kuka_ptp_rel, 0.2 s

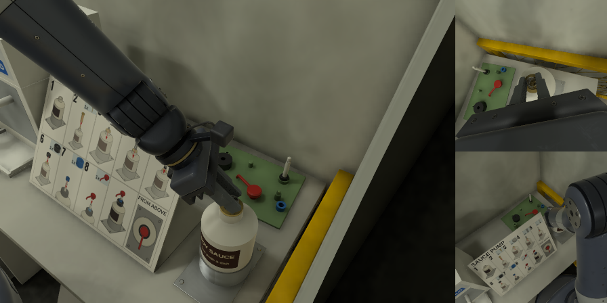R joints 20 35 112 -88 24 -59, 455 -242 207, 32 -55 -77, -87 -50 0, 21. Torso joints 528. Base. Camera 149 -397 613, 65 37 -66, 54 -84 7

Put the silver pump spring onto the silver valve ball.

PTP_REL {A1 -0.09, A2 0.11, A3 0.01, A4 -0.19, A5 0.05, A6 0.29}
GRIP(18.1)
